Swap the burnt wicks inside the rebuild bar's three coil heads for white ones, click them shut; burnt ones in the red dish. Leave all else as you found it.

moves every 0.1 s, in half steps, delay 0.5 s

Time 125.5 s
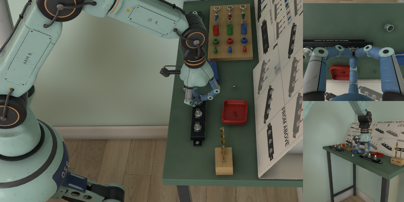C545 R497732478500600500559500581007t500489632i510506633m490506632e426621464

hold
Rt500503499i495498497m505497497
hold
Ri494498497m505497497
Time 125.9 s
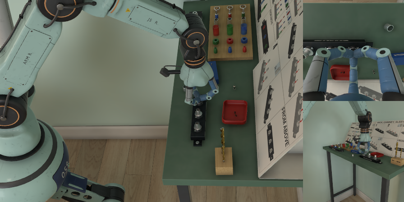C545 R497732478500600500559500581000t500493633i507504633m493504633e426621464

Rt500503498i494497496m506497496
R500502500
Rt500504498i493497495m506497495
R500500500m507496495
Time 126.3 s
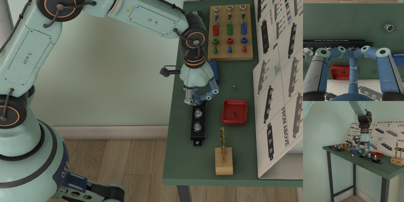C545 R497732478500600500559500581000t500493631i507503632m493504632e426621464

R500498500
R500494500t500505497i492496494m508496494
R500490500t500504498i493497495m506496495
R500480500
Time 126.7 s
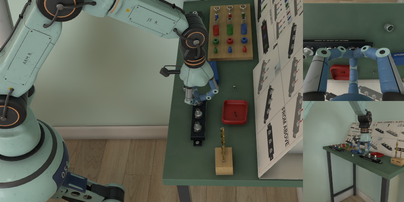C545 R497732478500600500559500581000t500493632i507503633m493504632e426621464

R500474500t500503498
R500480500
R500494500
hold
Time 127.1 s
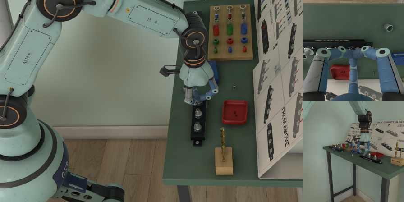C545 R497732478500600500559500581000t500493632i507503633m493504633e425620464

hold
R513486493
R530474487
R555478476
